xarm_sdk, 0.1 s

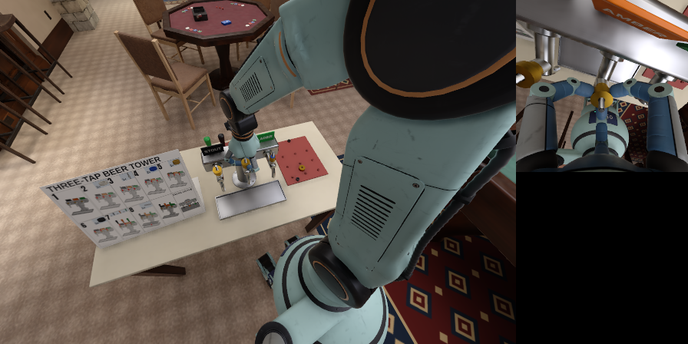R 354 45 238, 0 1 -100, -38 -92 -1, 26, tips 0 -21 131, 17 11 132, -19 10 132. Base. Camera 33 176 741, 46 -26 -85, -49 -87 0
arm.set_servo_cartesian([354.2, 45.4, 237.7, -179.7, 0.1, -22.5])
arm.set_gripper_position(154)
arm.move_thumb(0.0, -21.3, 131.4)
arm.move_index(17.2, 10.8, 131.5)
arm.move_middle(-18.6, 9.8, 132.0)
base.move(0.0, 0.0, 0.0)

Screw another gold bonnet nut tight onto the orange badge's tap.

arm.set_servo_cartesian([354.2, 45.4, 238.5, -179.6, 0.1, -50.3])
arm.set_gripper_position(67)
arm.move_thumb(0.0, -18.5, 129.8)
arm.move_index(13.7, 9.8, 130.0)
arm.move_middle(-15.1, 7.8, 130.0)
